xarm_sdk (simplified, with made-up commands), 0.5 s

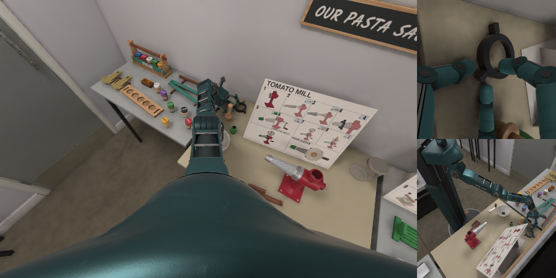R 695 -152 23, 0 -75 -66, -87 -33 37, 33, tips 0 -24 152, 22 13 152, -21 12 152. Base. Camera 97 -1 677, 51 -1 -86, -2 -100 0
arm.set_servo_cartesian([695.1, -151.7, 22.5, 150.9, -40.5, -49.5])
arm.set_gripper_position(189)
arm.move_thumb(0.0, -24.0, 152.0)
arm.move_index(22.1, 12.8, 152.3)
arm.move_middle(-21.3, 12.3, 152.5)
base.move(0.0, 0.0, 0.0)

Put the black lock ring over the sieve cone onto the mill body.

arm.set_servo_cartesian([694.1, -152.6, 20.4, 150.8, -40.4, -49.4])
arm.set_gripper_position(93)
arm.move_thumb(0.0, -15.6, 152.2)
arm.move_index(14.6, 8.8, 152.3)
arm.move_middle(-13.1, 7.1, 152.5)
